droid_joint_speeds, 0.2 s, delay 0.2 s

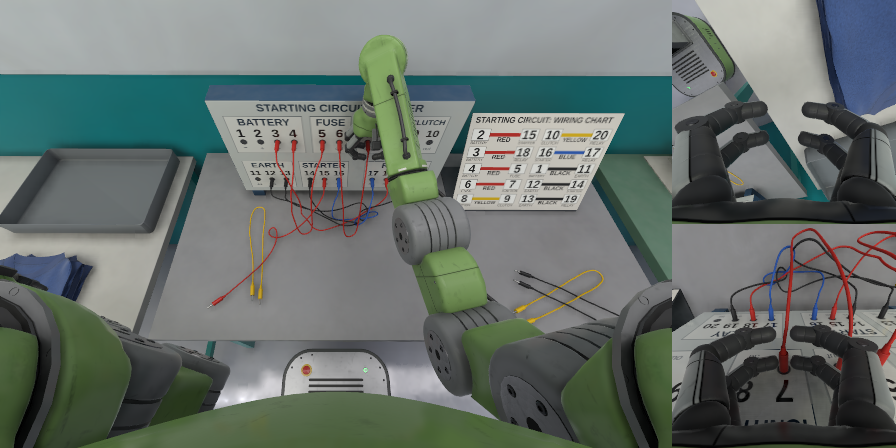R joints -13 21 62 34 57 -146 -20, 615 -81 1063, 9 0 -100, -1 100 0, 13, tips 18 -15 130, 18 14 130, -18 14 130, -18 -14 130. L joints 71 2 71 35 131 140 -61, 253 643 976, 6 -4 -100, 45 89 -1, 33, tips 19 25 131, 18 -24 131, -18 -24 131, -18 24 131. Torso joints 763. Base. Head 0 60. Camera 101 2 1592, 50 0 -87, 0 -100 0

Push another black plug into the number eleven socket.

[-0.02, -1.61, 1.10, 1.00, 0.15, -0.12, -0.05, 0.86, 0.000, 0.000, 0.000, 0.000, 0.000, 0.000, 0.000, 0.000, 0.000, 0.000, 0.000, 0.000, -0.01, 0.00, 0.00, 0.00, 0.00, 0.00, 0.01, 0.74, 0.000, 0.000, 0.000, 0.000, 0.000, 0.000, 0.000, 0.000, 0.000, 0.000, 0.000, 0.000, 0.000, 0.000, 0.000, 0.00, 0.00, 0.00]
